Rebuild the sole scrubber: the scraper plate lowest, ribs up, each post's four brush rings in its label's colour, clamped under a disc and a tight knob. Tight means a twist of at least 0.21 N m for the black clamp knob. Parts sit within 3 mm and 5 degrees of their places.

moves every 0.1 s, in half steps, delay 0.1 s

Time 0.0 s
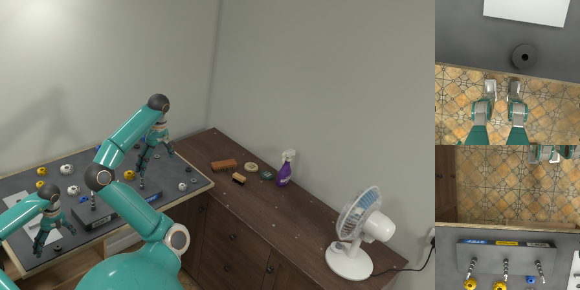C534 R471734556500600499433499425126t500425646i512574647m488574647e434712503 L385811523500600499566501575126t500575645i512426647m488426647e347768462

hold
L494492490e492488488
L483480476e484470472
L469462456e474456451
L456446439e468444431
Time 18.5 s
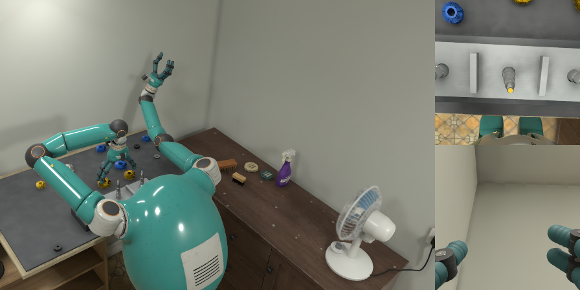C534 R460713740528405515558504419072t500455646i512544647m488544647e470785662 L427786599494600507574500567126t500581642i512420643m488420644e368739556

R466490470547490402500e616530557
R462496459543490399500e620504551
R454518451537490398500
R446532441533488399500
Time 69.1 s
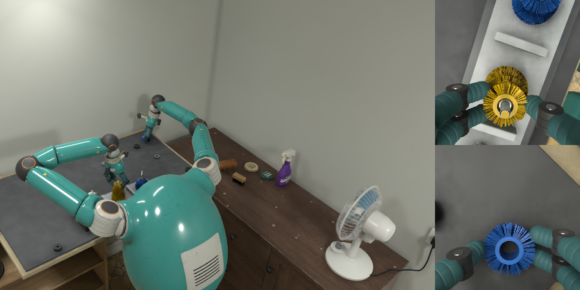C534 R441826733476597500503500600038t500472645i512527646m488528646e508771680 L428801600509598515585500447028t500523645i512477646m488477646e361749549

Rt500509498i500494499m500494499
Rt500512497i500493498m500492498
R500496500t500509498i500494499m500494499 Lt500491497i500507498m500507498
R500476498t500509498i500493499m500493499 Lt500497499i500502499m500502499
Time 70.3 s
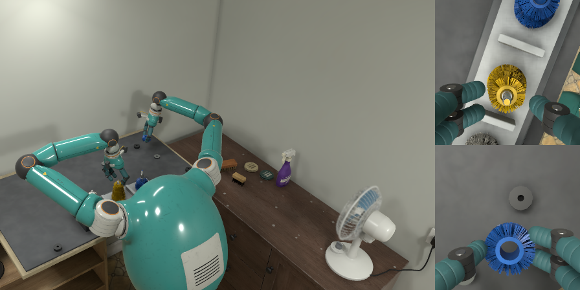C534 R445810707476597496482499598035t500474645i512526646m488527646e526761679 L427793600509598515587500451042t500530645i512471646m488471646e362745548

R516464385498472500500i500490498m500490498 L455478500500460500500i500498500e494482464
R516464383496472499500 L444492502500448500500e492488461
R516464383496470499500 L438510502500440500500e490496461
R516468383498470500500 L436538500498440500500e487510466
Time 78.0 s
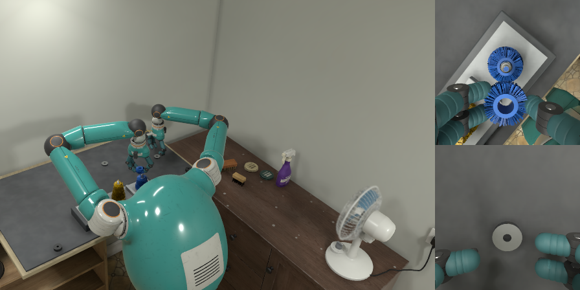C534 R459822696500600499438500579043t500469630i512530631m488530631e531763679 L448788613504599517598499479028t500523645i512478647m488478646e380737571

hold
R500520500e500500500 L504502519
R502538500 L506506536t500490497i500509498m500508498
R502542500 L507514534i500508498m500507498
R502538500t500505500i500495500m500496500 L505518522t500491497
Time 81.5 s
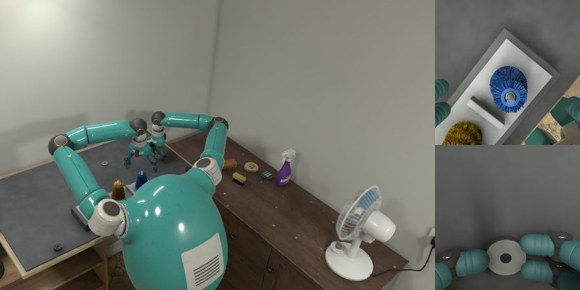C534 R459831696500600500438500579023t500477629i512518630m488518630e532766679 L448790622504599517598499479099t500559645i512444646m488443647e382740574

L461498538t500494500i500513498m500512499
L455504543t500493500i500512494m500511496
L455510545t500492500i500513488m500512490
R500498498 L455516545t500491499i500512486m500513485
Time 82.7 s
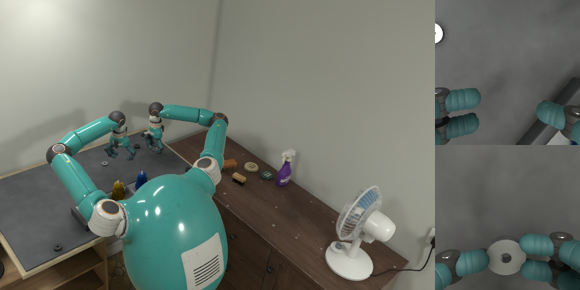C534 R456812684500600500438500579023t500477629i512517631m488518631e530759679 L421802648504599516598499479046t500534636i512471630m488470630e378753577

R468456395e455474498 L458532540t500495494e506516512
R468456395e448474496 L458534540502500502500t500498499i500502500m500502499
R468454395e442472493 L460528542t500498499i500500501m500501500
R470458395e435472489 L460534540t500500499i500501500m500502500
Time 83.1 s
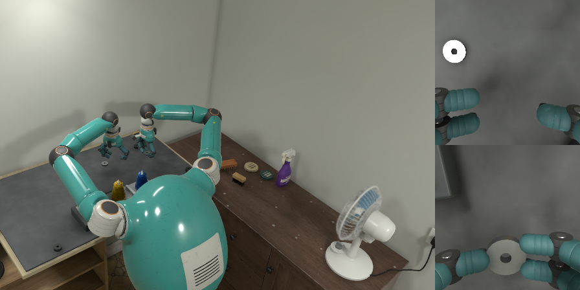C534 R448801658500600500438500579023t500477629i512517631m488518631e517752678 L411810658504599516598500479044t500532631i512471630m488471630e381758581

R468456396 L458530540t500497498i500502499m500503499
R468462395 L459534538t500499499i500499500m500499500
R467476390 L463532535i500499500
R468486388e413472466 L469528530
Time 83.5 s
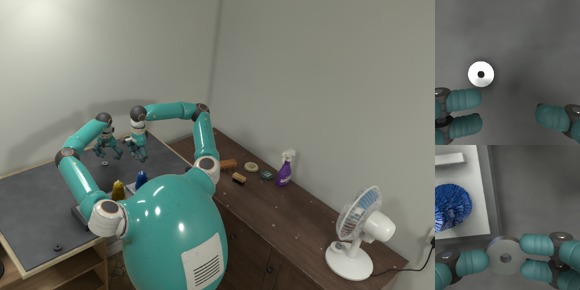C534 R442793638500600500438500579023t500477629i512517631m488518631e505747675 L403816665504599516598499479040t500530629i512472630m488473630e384762584

R468494388e413470458 L479524522
R469498393500500500500 L487516513
R473504412 L492506508
R481508436
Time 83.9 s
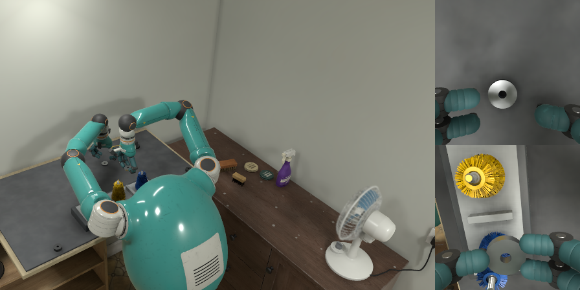C534 R434791611501600501438500578023t500477629i512517631m488518631e482741664 L397821671504599516598500479042t500530629i512471630m488471630e388766587

R491506467
hold
hold
hold
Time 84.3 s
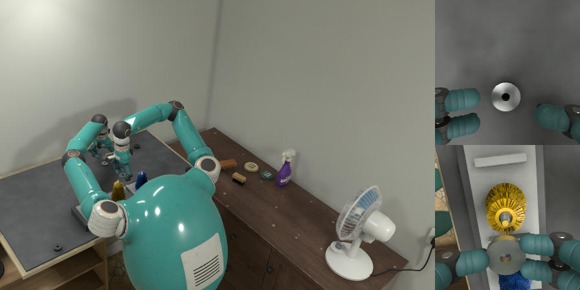C534 R432792605500600500438500579023t500477629i512517631m488518631e479741662 L397822671504599516598500479042t500530629i512471630m488471630e388766587

R488502491
R477506483
R479510483
R486512491
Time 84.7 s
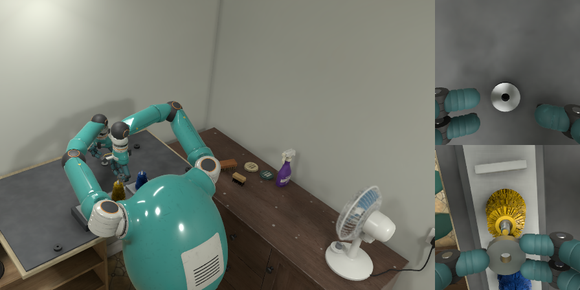C534 R430793603500600500438500579023t500477629i512517631m488518631e476741660 L397822671504599517598500479042t500530629i512471630m488471630e388766587

R493510496
R498510500
R500516500
R500524500
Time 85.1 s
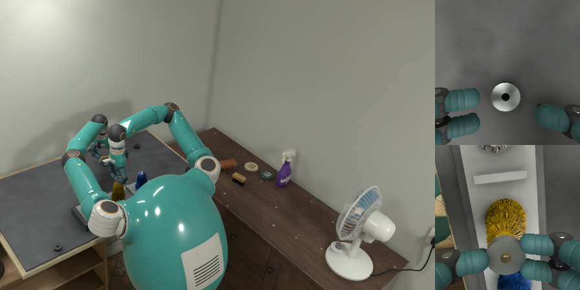C534 R428796602500600500438500579023t500477629i512517631m488518631e474743659 L397822671504599517598500479042t500530629i512471630m488471630e388766587

R500522500
R500516500
R500510498
hold
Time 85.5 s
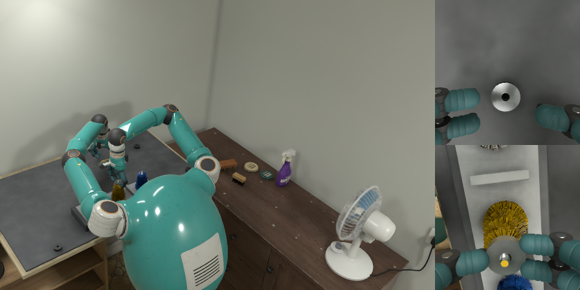C534 R428800602500600500438500579023t500477629i512517631m488518631e473745660 L397822671504599517598500479042t500530629i512471630m488471630e388766587

hold
R500502500
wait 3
R500500500t500502500i500497499m500497499
Rt500501500i500499500m500499500
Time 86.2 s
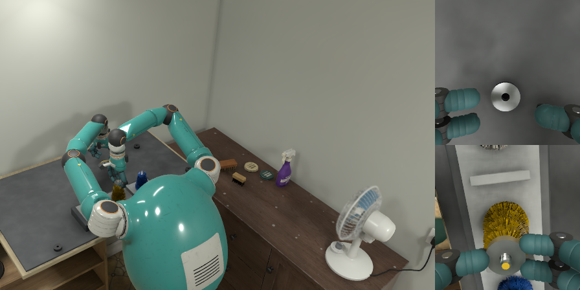C534 R428800601500600500438500579023t500477629i512517630m488517631e473745660 L397822671504599517598500479042t500530629i512471630m488471630e388766587

R500498500t500499500i500501500m500501500
Rt500497500i500503500m500503500
R500498500t500496500i500504500m500504500
R500492500t500501500i500500499m500500499
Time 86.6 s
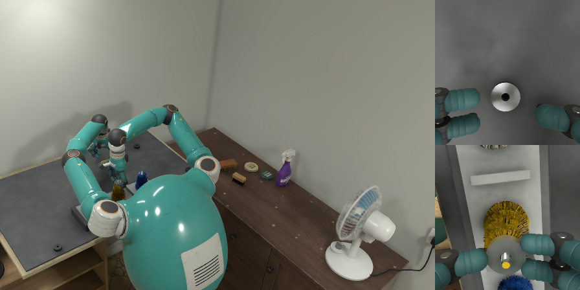C534 R428800601500600500438500579026t500475629i512518631m488519631e473745660 L397822671504599517598500479042t500530629i512471630m488471630e388766587

R500470502t500495500i500507500m500507500
R502450502500504500500i500509500m500509500e512466492
R511454507500520500500
R519468515500538502500
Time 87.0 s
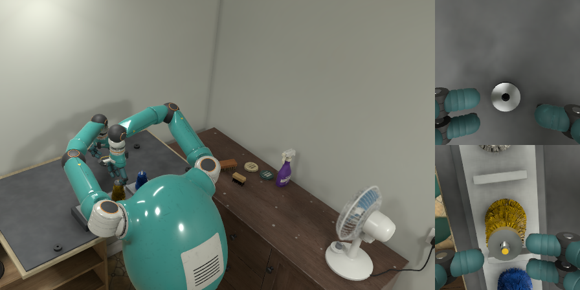C534 R428794602500600500439500579036t500471629i512524631m488524631e475741659 L397822671504599517598500479042t500530629i512471630m488471630e388766587

R531486525500560502500
R540496532500580502500
R544502534499588504500
R545502535499590504500e566476517
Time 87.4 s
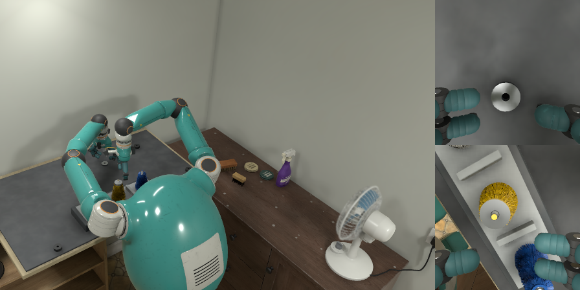C534 R435789607499600500479500598043t500469629i512529631m488529631e484736662 L397822671504599517598500479042t500530629i512471630m488471630e388766587

R545502535500592502500e569470511
R545500535502592502500
R545500535502592502500
R545502537502592502500
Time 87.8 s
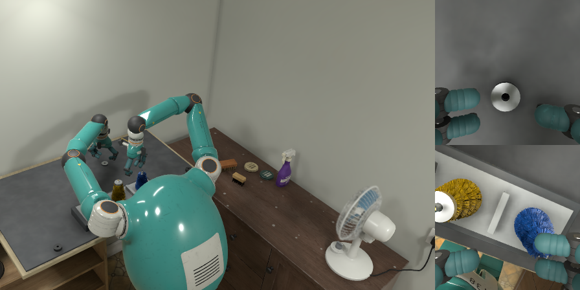C534 R446790615496600502554500584043t500469629i512529631m488529631e503730666 L397822671504599517598500479042t500530629i512471630m488471630e387766587

R545502537504590501500
R545502537504590501500e560484499
R545502537504592501500e560486497
R547502537504592501500e558494499
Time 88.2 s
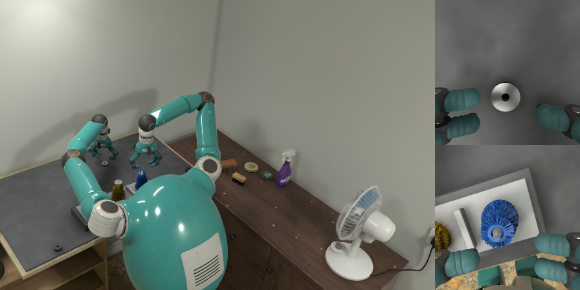C534 R456790624498600506595500530043t500469629i512529631m488529631e516727667 L397822671504599517598500479042t500530629i512471630m488471630e387766587

R547506539504590499500e555498500
R546512541502590498500e553504500
R546524541502592498500e551512503
R546532541504592499500e548518505
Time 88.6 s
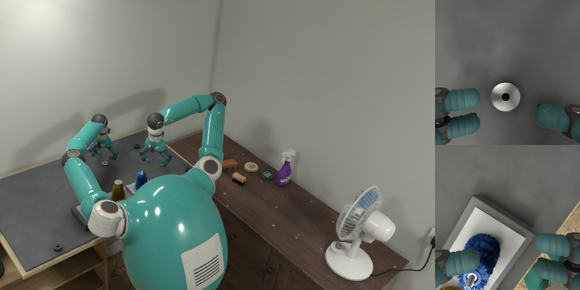C534 R466793632504600508592500462043t500469629i512529631m488529631e528728667 L397822671504599517598500479042t500530629i512471630m488471630e387766587

R548536543505590497500e552522506
R550538544503590497500e552528504
R550538544503592497500e557530502
R552538544501592496500e562532498
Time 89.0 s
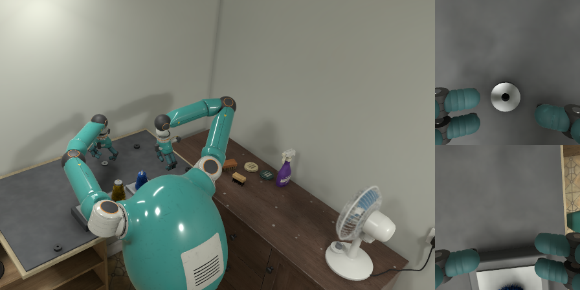C534 R477801642511599505546500411043t500469629i512529631m488529631e541734668 L397822671504599517598500479042t500530629i512471630m488471630e387766587

R556538543501590496500
R559536540501590496500
R562538536501590496500
R565538531501590496500
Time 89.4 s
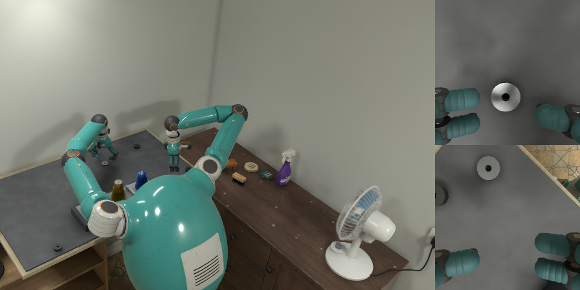C534 R490809651514599496478499402043t500469629i512529631m488529631e557743665 L397822671504599517598500479042t500530629i512471630m488471630e387766587

R566538525500590498500
R564538516498588498500
R554536504498572498500
R543532493500552498500
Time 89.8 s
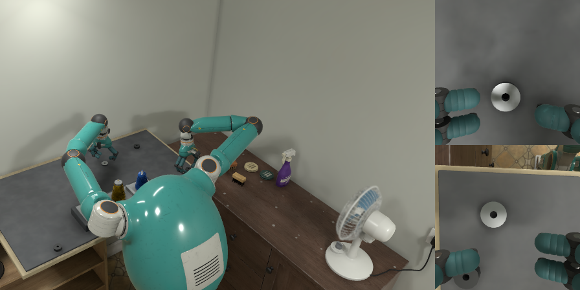C534 R504818655510599486422499438043t500469629i512529631m488529631e573752656 L397822671504599517598500479042t500530629i512471630m488471630e387766587

R522518493500528498500
R507506497
hold
R498500500500500500500
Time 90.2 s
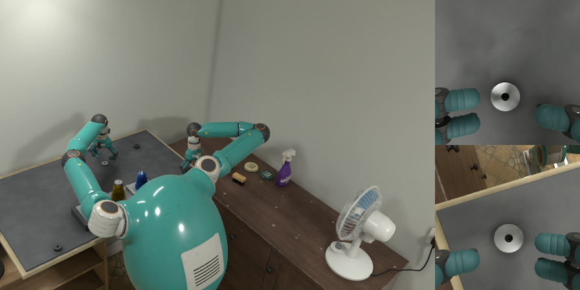C534 R508821654509598485412500453043t500469629i512529631m488529631e577754654 L397822671504599517598500479042t500530629i512471630m488471630e387766587

hold
hold
R502518498
R502538498
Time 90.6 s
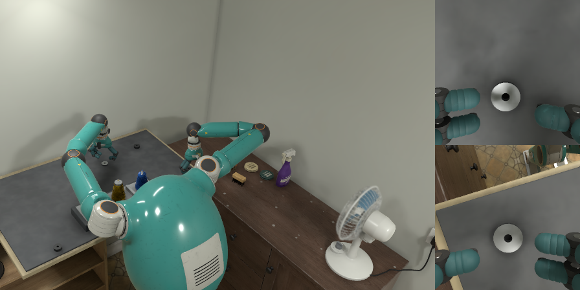C534 R508821654509598485412500453043t500469629i512529631m488529631e576754654 L397822671504599517598500479042t500530629i512471630m488471630e387766587

R500544498
R500538498t500506500i500496500m500496500
R500524498t500514500i500488500m500488500
R500512500i500488500m500488500
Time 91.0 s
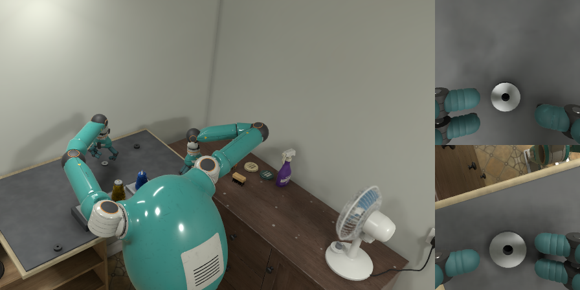C534 R509830653509598485412501453039t500472629i512528631m488528631e575753655 L397822671504599517598500479042t500530629i512471630m488471630e387766587

Rt500504500i500495500m500495500
Rt500497499i500501499
Rt500498498i500500498
Rt500499499m500501500
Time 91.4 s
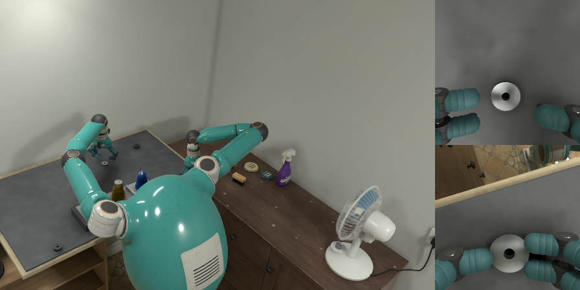C534 R508831653508598485412500453026t500478629i512522631m488520630e575753655 L397822671504599517598500479042t500530629i512471630m488471630e387766587

Rt500502499i500497499m500498500
Rt500503500i500497500
Ri500497500m500497500
Rm500498500
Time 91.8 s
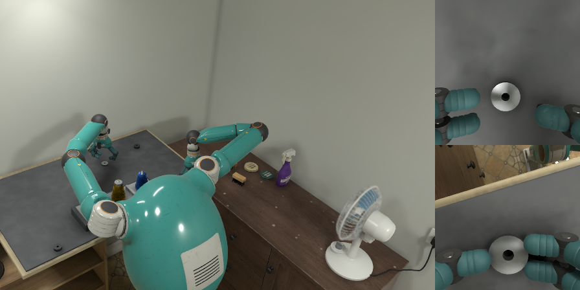C534 R508831653508598485412500453024t500479628i512520630m488520629e575753655 L397822671504599517598500479042t500530629i512471630m488471630e387766587

Ri500497499
Rt500503499i500496499m500498500
R502498500m500497500
R502476500t500504499i500495499
R498448502
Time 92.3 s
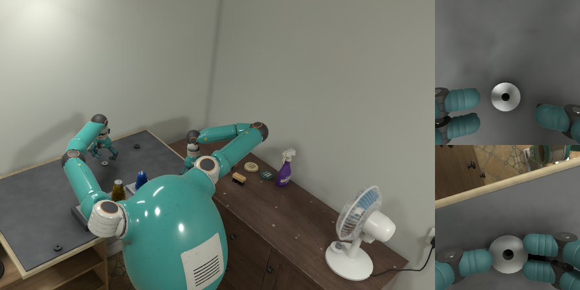C534 R509830653509598485412500453023t500479629i512520630m488519630e575753655 L397822671504599517598500479042t500530629i512471630m488471630e387766587

R485430503500494500500t500503499i500496499
R469428501500488500500
R440436484498476500500t500504498i500495498
R415442467498464500500m500498499e403450556
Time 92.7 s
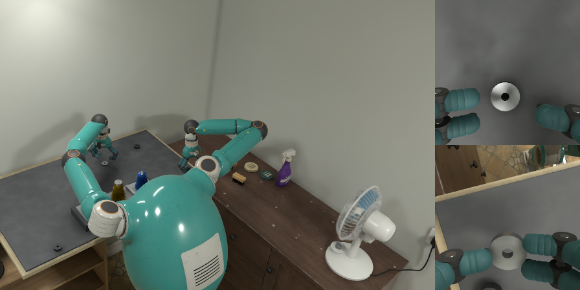C534 R501814652510598486417500444023t500479629i512520631m488518630e570750659 L397822671504599517598500479042t500530629i512471630m488471630e387766587

R404446454500456500500t500505498e388432551
R403446448500454500500t500504498
R406446444500456500500t500503498i500496498
R404444444500456500500t500504498
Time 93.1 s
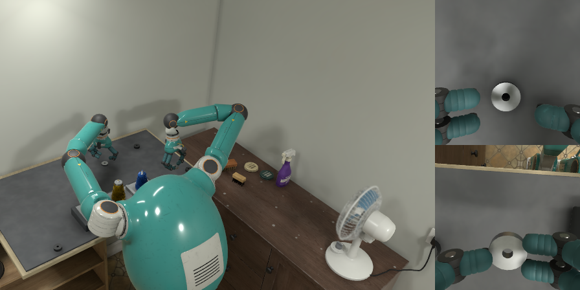C534 R480802641514598490441501420022t500479629i512520631m488518630e543735668 L397822671504599516598500479042t500530629i512471630m488471630e388766587

R404446444498454500500i500495498
R404450444498452500500t500505498e378450485
R400464443500452502500i500494498m500497499e376460476
R400482443500452502500e375476472
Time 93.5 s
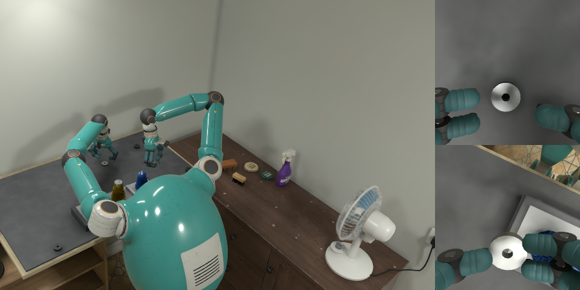C534 R461792631517598495469501405022t500479629i512520630m488518630e521726666 L397822671504599516598500479042t500530629i512471630m488471630e388766587

R416500453498458502500e395492474
R440510466498470502500
R469508483500484502500
R491502496i500495498
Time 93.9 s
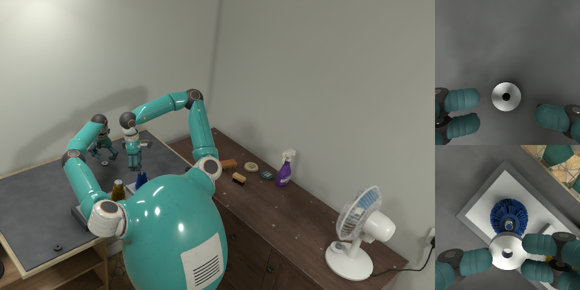C534 R445791621518598499496499400022t500479630i512519631m488518630e498723661 L397822671504599516598500479042t500530629i512471630m488471630e388766587

Rt500504498m500499500
hold
R502500500 L500504500
R515502499 L498520498
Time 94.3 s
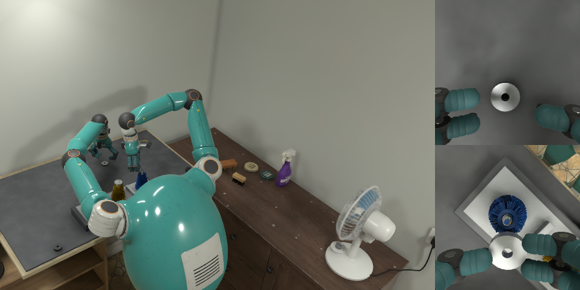C534 R445791621517598499497500400022t500479630i512519631m488518630e497723660 L397822671504599517598500479042t500530629i512471630m488471630e388766587

R529502500500500502500 L498538498
R527506500 L498542500
R518510500500500502500 L500538500t500496500i500504500m500504500
R508510500 L498526500t500488500i500512500m500512500
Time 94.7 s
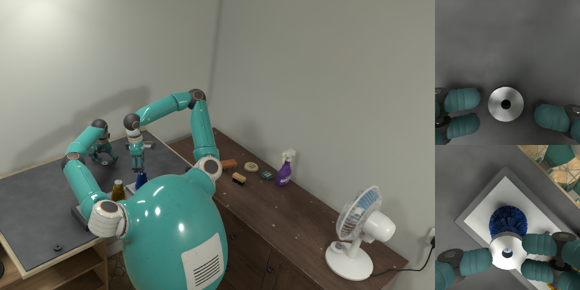C534 R450793621516599499497499400022t500479630i512519631m488518630e502724662 L397830671504599516598500479041t500530629i512471630m488471630e387770587

R502508500 L500514500
R500516500 L502506498t500491500i500510500m500511500
R500524500 L502506498t500503500i500499500m500499500
R500522500 Lt500502499i500500499m500500499
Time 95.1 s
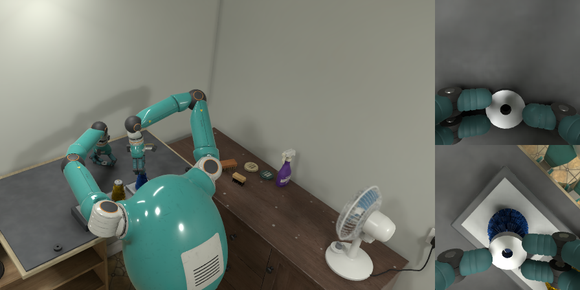C534 R450796621516599499497499400022t500479630i512519631m488518630e502724663 L397831671503599517598500479023t500520630i512480631m488479630e387771587

R500516500 Lt500501498i500501498
R500508500 Lt500497498i500504499m500503500
Li500504499m500504500
Lt500497499
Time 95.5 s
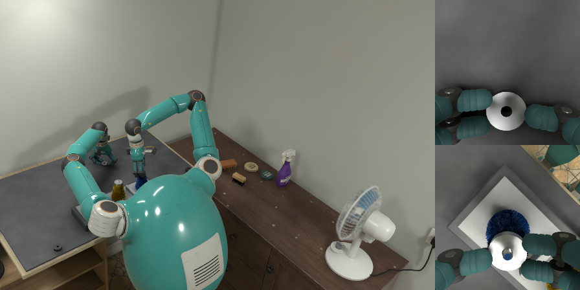C534 R450798621516599499497499400022t500479630i512519631m488518630e501726663 L397832671503599517598500479024t500521628i512481630m488480629e387771587

Lt500497499i500504499m500504500
hold
Lt500496499
Rt500503499i500497499 L502500498m500504500
Rt500501500i500499500 L502484498
Rt500499500i500501500m500501500 L502464498i500504499m500505500
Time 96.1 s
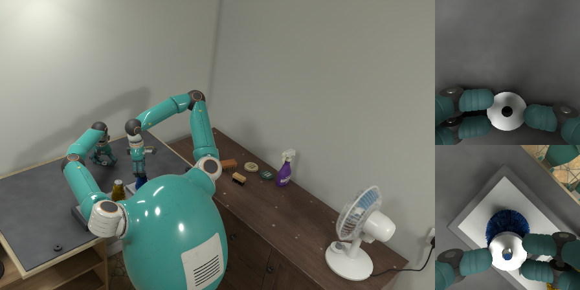C534 R450798621516599499497499400022t500479630i512519631m488518630e501726663 L397832670503599517598500479023t500521628i512481630m488480629e387771587

R500498500t500497500i500502500m500502500 L501450494m500505499
R500496500t500496500i500504500m500504500 L501448488500502500500t500497500i500503499m500504499
Rt500492500i500509500m500510500 L499450475500506500500
R500494502t500498500i500503500m500504500 L501454461500508498500t500497499
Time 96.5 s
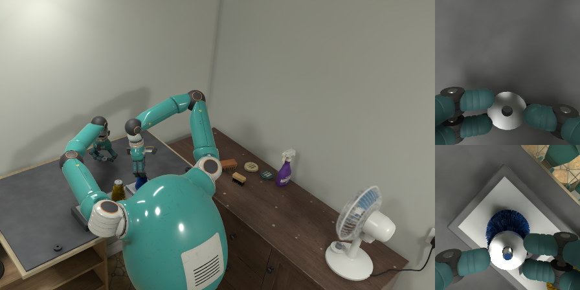C534 R450798621516599499497499400026t500477630i512521631m488520630e501726663 L397822669504599517598500478023t500521629i512482631m488481631e385766586

R500476502500498500500t500494500i500506500m500508500 L501460443500512498500
R499458506500494500500 L502466429500516500500
R495460523500480500500m500504500 L502472418498516500500
R490476545500462502500 L502472416498518500500m500504498
